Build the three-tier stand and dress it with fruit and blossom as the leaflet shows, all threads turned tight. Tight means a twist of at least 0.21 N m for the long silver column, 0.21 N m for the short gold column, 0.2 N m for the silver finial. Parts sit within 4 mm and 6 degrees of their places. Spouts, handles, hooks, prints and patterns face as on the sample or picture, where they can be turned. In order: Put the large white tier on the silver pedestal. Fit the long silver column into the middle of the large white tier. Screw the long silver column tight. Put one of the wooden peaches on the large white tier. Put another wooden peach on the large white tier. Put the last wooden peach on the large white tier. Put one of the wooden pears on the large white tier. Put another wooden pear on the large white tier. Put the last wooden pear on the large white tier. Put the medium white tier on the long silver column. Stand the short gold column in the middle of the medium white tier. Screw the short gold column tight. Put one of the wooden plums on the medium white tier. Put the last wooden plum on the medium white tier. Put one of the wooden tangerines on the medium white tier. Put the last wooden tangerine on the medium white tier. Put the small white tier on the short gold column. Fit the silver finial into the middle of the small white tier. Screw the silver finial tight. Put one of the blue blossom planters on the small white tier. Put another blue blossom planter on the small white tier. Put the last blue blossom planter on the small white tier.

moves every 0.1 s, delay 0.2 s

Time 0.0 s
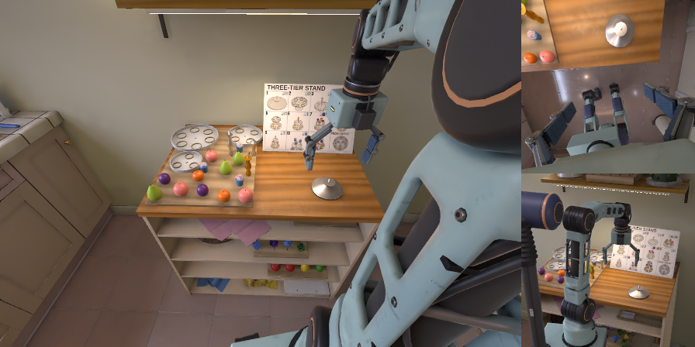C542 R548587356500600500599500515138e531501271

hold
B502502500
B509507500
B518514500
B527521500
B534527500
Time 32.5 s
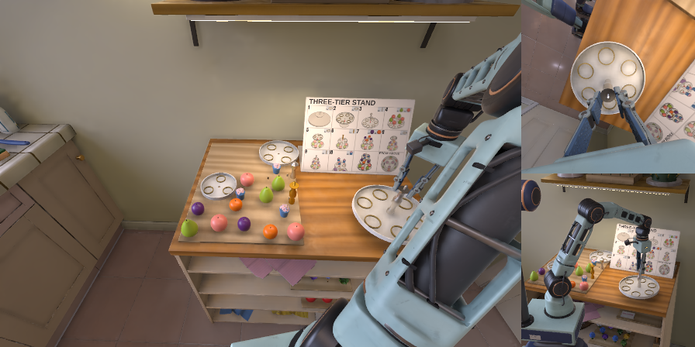C542 R607613362500600501444499583029e561512293

R500504500499561500500
R500504500499560501500
R500504501500561501500
R500504501499560501500
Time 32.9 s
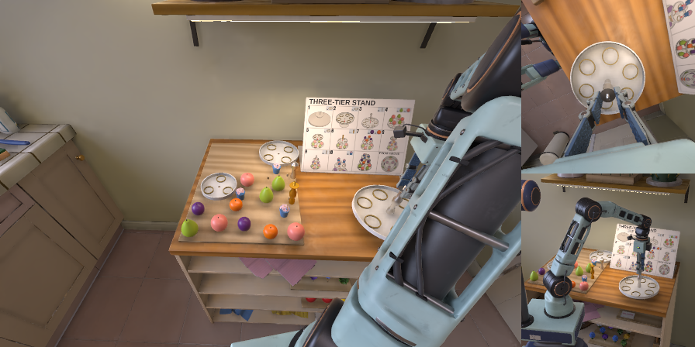C542 R607613362500600501529499596029e558512296

R500504501499561501500
R500504501499561501500
R500504502500562501500
R501504502500561501500
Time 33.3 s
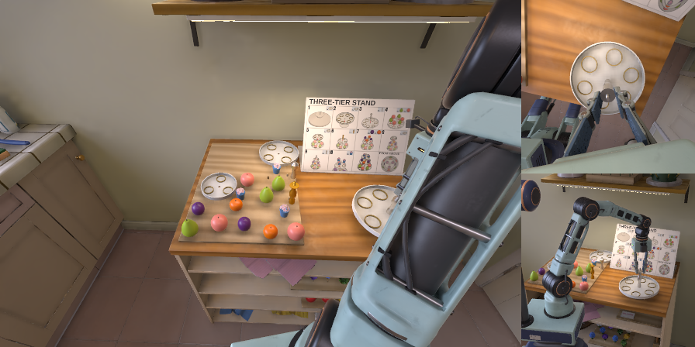C542 R607613362500600501593499537029e555512298

R501504502500560501500
R501504502500561501500
R502504501501561501500
R502504501501561501500
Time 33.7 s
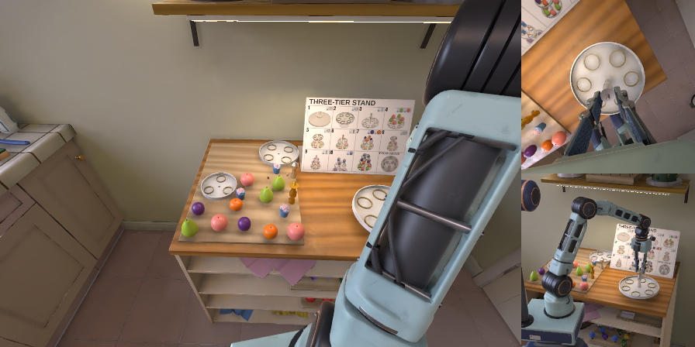C542 R606613362501600500592500460029e551512301

R502504501501561501500
R502504501501561500500
R502504501501560500500
R502504500501560500500
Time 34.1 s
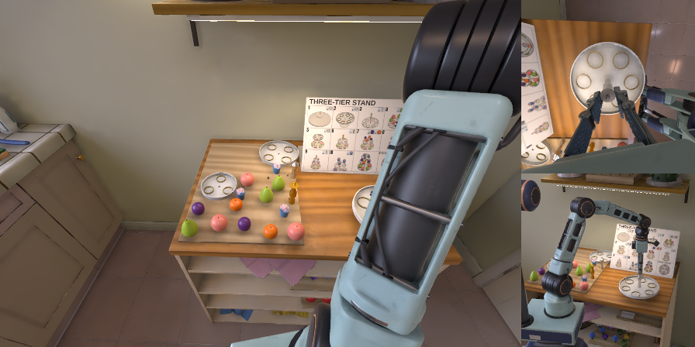C542 R606613362500600500514500401029e548513304

R502504500500561500500
R502504500500561500500
R502504499500561499500
R502504499499561500500
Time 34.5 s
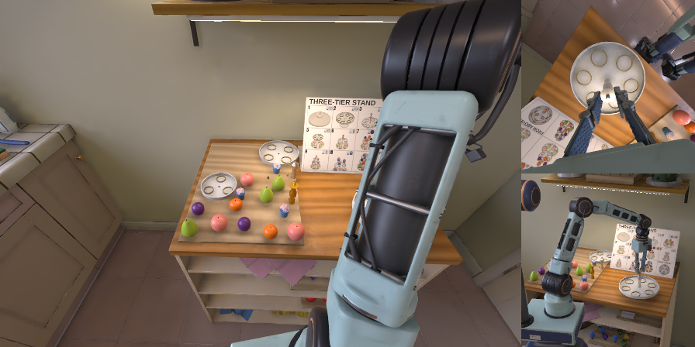C542 R606613362499600501432500426029e544515308

R502504499499562500500
R501504499499557500500
R501503499499539500500
R501502499499518500513
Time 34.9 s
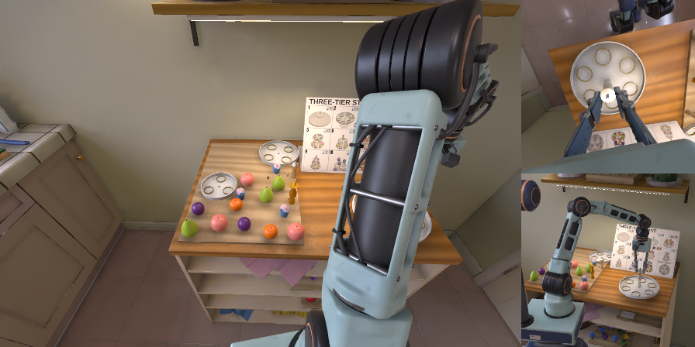C542 R607613362499600501400499507029e540516312

R501502499499506500500
hold
hold
R499500500500496500500
